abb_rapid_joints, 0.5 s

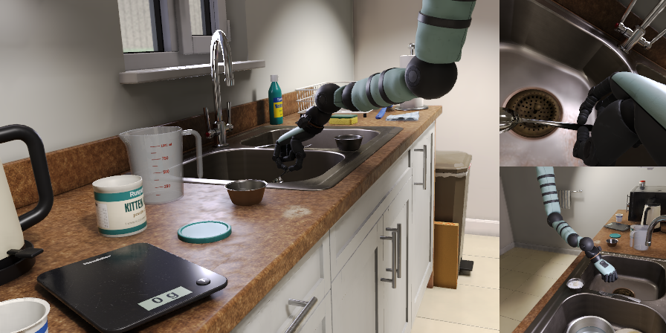R joints 38 9 76 -24 -46 5, 472 -239 106, 8 6 -99, 95 -32 5, 0, tips 15 36 109, 21 52 110, 5 44 67, -12 41 59, -27 38 54. Torso joints 536. Base. Camera -71 1044 429, 45 -87 -21, -89 -44 -6
MoveAbsJ [38.2,9.4,76.5,-23.7,-45.8,5.1], vmax, fine, tool0;
g_MoveTo 0.0;
Set_thumb [14.6,35.6,108.8];
Set_index [21.3,52.1,110.0];
Set_middle [5.0,44.4,67.0];
Set_ring [-11.6,41.3,59.3];
Set_little [-27.3,38.5,53.9];
Set_torso [536.2];
Set_base [0.0,0.0,0.0];

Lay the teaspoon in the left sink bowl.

MoveAbsJ [37.9,17.6,49.2,-22.4,-31.4,1.8], vmax, fine, tool0;
g_MoveTo 0.3;
Set_thumb [16.4,42.2,106.3];
Set_index [20.3,46.8,106.3];
Set_middle [5.0,44.4,65.0];
Set_ring [-11.6,42.3,57.3];
Set_little [-27.3,39.5,52.9];
Set_base [-0.1,0.1,0.0];
